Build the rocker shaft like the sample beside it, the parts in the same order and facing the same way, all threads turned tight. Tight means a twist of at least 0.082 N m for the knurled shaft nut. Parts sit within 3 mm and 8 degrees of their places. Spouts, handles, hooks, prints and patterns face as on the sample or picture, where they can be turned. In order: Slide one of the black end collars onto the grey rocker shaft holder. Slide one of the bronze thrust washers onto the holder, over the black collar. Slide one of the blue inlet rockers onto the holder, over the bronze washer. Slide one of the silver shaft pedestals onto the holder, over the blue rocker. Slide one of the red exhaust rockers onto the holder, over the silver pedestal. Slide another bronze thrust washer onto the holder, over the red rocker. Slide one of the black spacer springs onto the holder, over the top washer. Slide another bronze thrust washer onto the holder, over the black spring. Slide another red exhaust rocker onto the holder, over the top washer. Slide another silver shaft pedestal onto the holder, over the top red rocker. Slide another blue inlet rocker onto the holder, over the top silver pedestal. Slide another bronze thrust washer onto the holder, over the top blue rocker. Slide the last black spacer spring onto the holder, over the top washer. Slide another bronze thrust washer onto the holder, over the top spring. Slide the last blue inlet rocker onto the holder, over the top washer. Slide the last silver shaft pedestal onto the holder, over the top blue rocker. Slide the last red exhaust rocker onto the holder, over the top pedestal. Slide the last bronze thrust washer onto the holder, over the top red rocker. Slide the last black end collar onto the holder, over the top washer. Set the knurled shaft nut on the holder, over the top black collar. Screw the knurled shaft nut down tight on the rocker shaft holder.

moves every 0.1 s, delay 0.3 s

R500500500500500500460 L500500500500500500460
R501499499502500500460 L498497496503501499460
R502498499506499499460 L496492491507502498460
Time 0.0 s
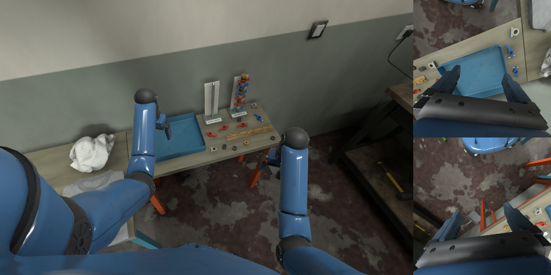C555 R569685336500600500403500524094e559651260 L446685381500600500403500524094e449643303

R505495497512497497462 L491486482513504496500
R510491494518495496500 L486479472520507494469
R517486490523492496500 L482473464525509492500
R525480487525489497500 L481470460528509490500
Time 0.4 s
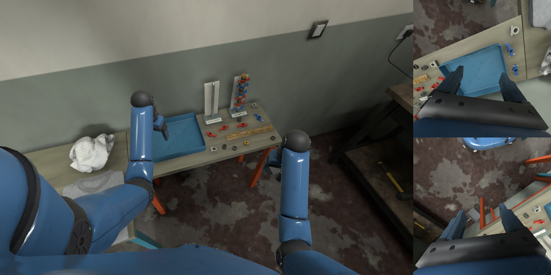C556 R570683334503599513402500521053e558652254 L443680375505599515404501529060e448648294

R532474485525486498500 L482470461528509489500
R538470483524483499500 L484473467525508490500
R538471484521483500500 L488479476519507492500
R533476488517486501500 L492487485512505494500
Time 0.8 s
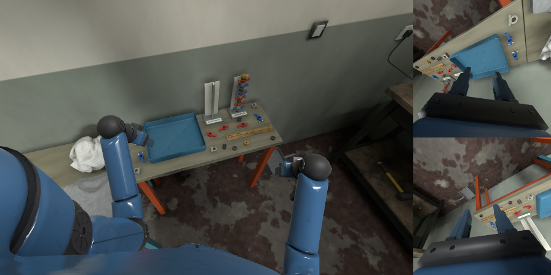C555 R583673329500587549400499501050e557655235 L435667360524582551409500542050e448655267

R524482491512489501500 L495494493506502496500
R515488494508493500500 L498498498
R508494497504496500500
R503497498 L500500499500500500500
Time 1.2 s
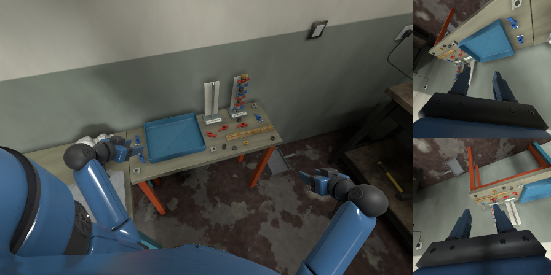C555 R595663323487573567402500481050e554655231 L432662353533571562412500547050e452655256

R501499499501500500500
hold
hold
hold
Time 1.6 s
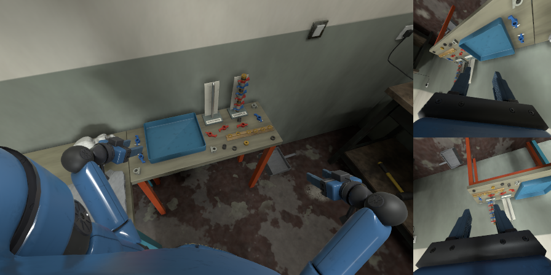C555 R597662323485570569402501479050e554655231 L432662353533571562412500547050e452655256

B501499502
B505495507
B512489515
B518482523
R503502503 L503500503 B523477529
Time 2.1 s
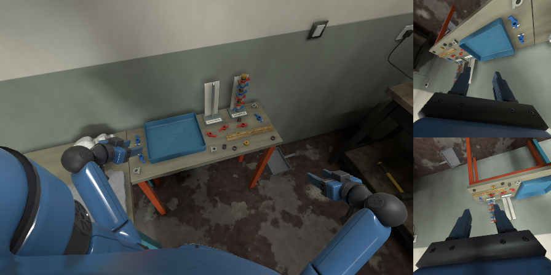C555 R597662323486571569402501479050e555655232 L432662353533571562412500547050e453655257

B528473535
B532470541
B535467546
B538465549
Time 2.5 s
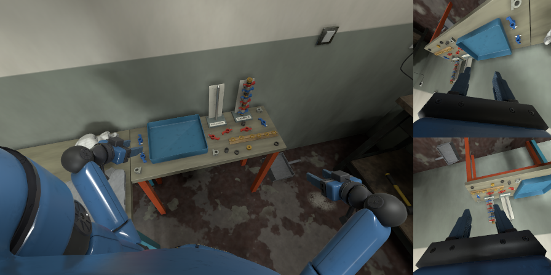C555 R597662323486571569402501479050e557655234 L432662353533571562412500547050e454655258

B540463550
B540463551
B540463552
B539464551
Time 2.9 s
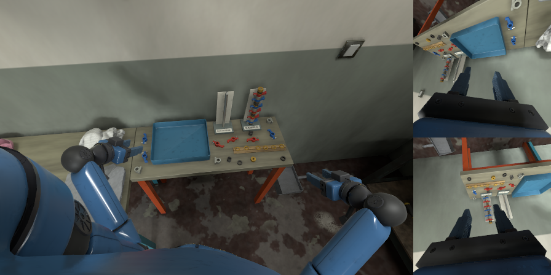C555 R597662323486571569402501479050e555655232 L432662353533571562412500547050e452655257

B537465547
B534468543
B530472539
B526476534
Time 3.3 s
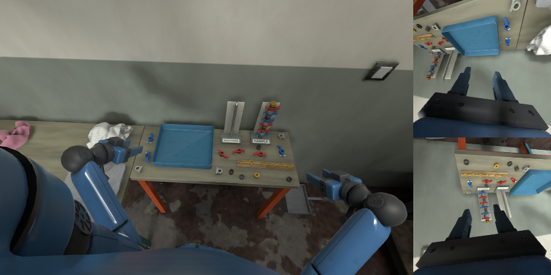C555 R597662323485571569402500479050e556655233 L431662353533571562412500547050e453655257

R498499499500500500500 B520480527
B515485520
B509491512
hold
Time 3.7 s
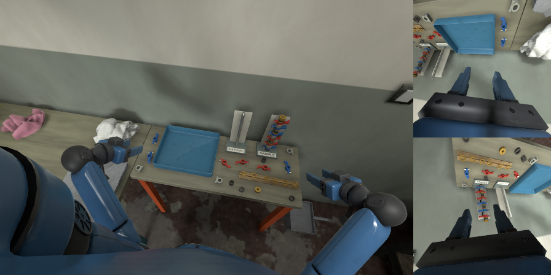C556 R597662322485571569402500479050e554655231 L431662353533571562412500547050e451655256

hold
hold
hold
hold
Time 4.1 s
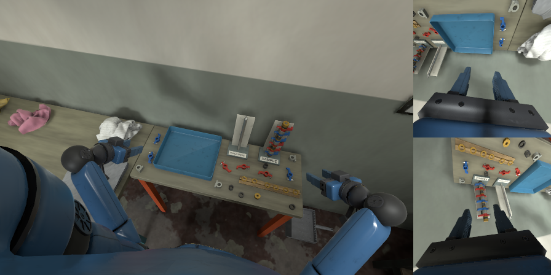C556 R597662323485571569402500479050e554655231 L432662353533571562412500547050e451655256

hold
hold
R500503500e500503500 L500503500e500503500
R499507499e500508500 L499508499e500508500
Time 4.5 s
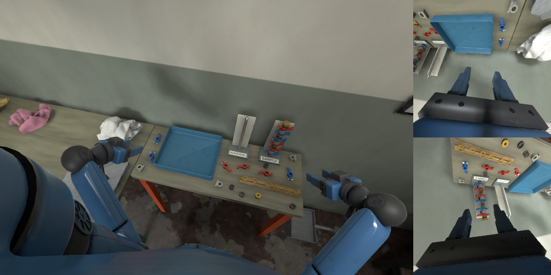C555 R597662323485571569402500479050e554655231 L432662353533571562412500547050e452655256

R499513499e500514500 L499513499e500514500
R500518500e500518500 L500518500e500518500
R500523500e499520499 L500523500e501520499
R500526500e498520498 L500526500e501520498
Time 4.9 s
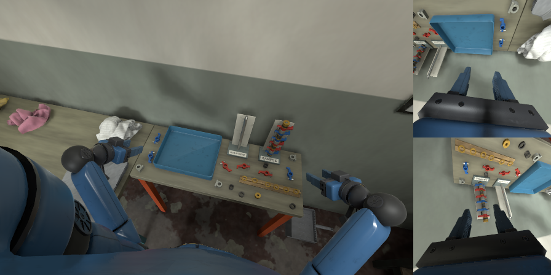C555 R597662323485571569402500479050e554656231 L432662353533571562412500547050e452656256

R500523500e499520499 L500522500e501520499
R500519500e500520500 L500519500e500520500
R500518500e500520500 L500519500e500520500
R500518500e501520501 L500519500e500520501
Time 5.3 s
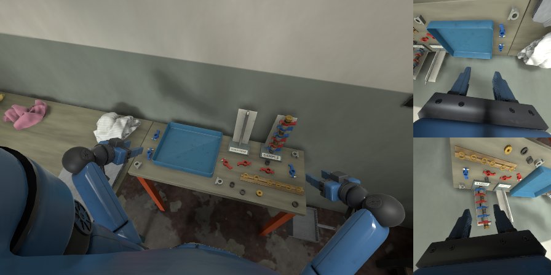C555 R597664322485571569402500479050e554655230 L432664353533571562412500547050e452655256

R500519500e500520500 L500519500e500520500
R500520500e500520500 L500519500e500520500
R500521500e500520500 L500520500e500520500
R500520500e500520500 L500520500e500520500
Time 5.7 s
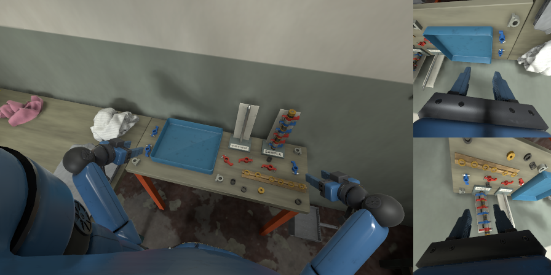C555 R597664323485571569402500479050e554656231 L432664353533571562412500547050e452656256

R500519500e500520500 L500520500e500520500
R500518500e500520500 L500519500e500520500
R500519500e500520500 L500519500e500520500
R500519500e500520500 L500518500e500520500
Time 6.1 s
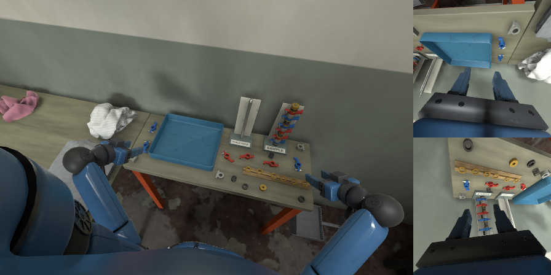C555 R597664323485571569402500479050e554656231 L432664353533571562412500547050e452656256

R500519499e500520500 L500519500e500520500
R500519500e500520500 L500519500e500520500
R500516500e501520501 L500516499e499520501
R500511500e502518502 L500511499e498518502
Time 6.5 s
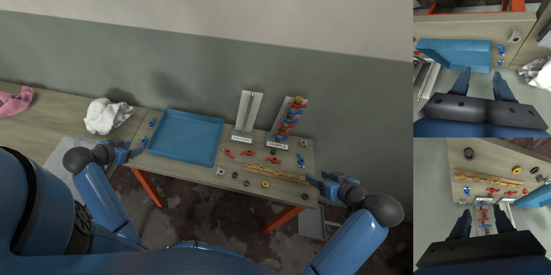C555 R597664323485571569402500479050e554656231 L432663353533571562412500547050e452656256

R500505500e502510502 L500505500e499510502
hold
hold
hold
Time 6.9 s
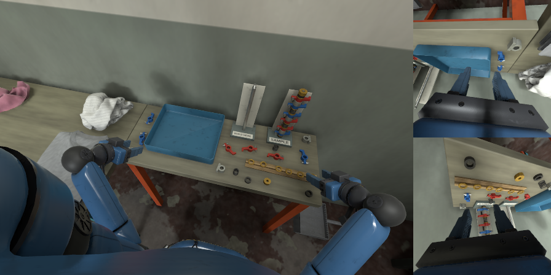C555 R597662323485571569402500479050e555655231 L432661353533571562412500547050e452655256

hold
R500503498500505500489 L508502499500502500500
R500507495500511501500 L518503498500504500500
R502512492500519500500 L534504497500507500500
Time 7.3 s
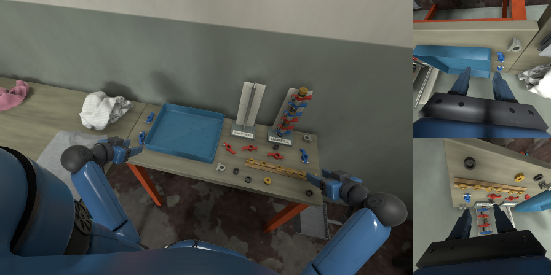C555 R597662323486571569402500480050e554655231 L432662353534571562412500547050e452655257

R504517490500527500500 L549505497500511500489
R505519489500532500500 L558506497500513500500
R506520489500533500500 L561505497500514500500
R505518490500530500500 L562506497500514499500
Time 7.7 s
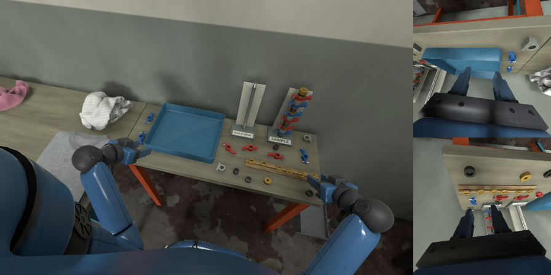C555 R598667320505571570400500508039e546654222 L446664352540571558418500557050e454655252

R504516492500526500500 L562506498500514499500
R503511494500519500500 L562506497500514499500
R502507496500512500500 L562506497500514499500
R502503498500506500500 L562506497500514500500
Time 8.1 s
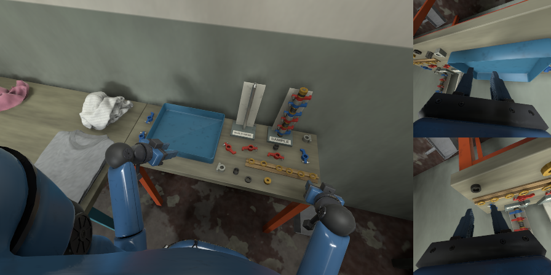C555 R600675315536571561414500551039e545652210 L474666351551571548431500572039e452655249

L563505497500514500500
R500500500 L563505498500514499500
L562506498500514499500
L562506498500514499500
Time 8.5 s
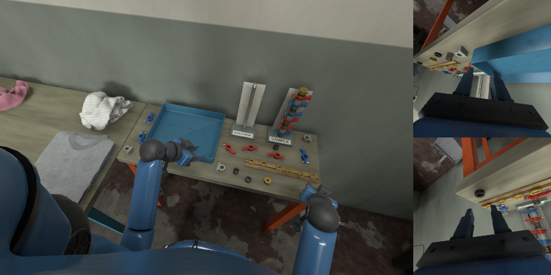C555 R600677314542571556420500560039e546652209 L502669349560571537448500585039e450655255

L562505497500514499500
L562505497500514500500
L561505498500514500500
L557505498500513499500
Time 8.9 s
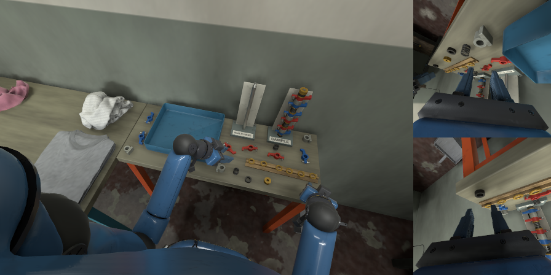C555 R600677314542571556420500560039e546652209 L529672348567571523467500594039e455655267

L549504498500511499500
L533502499500507500500
L519501500500504500500
L509500500
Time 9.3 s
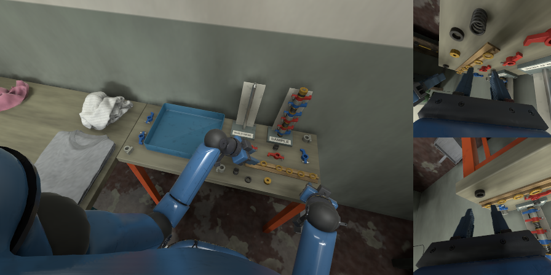C555 R600677314542571556420500560039e546652209 L554674346570571510486500599039e466652278

L504499500500501499500
L501500500
hold
hold
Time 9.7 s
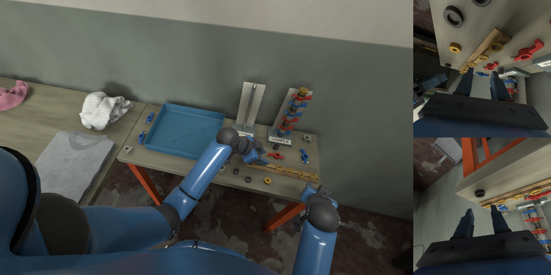C555 R600677314542571556420500560039e546652209 L560675346571571507490500600039e469650281

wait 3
L499499499
hold
R499500499
hold
hold
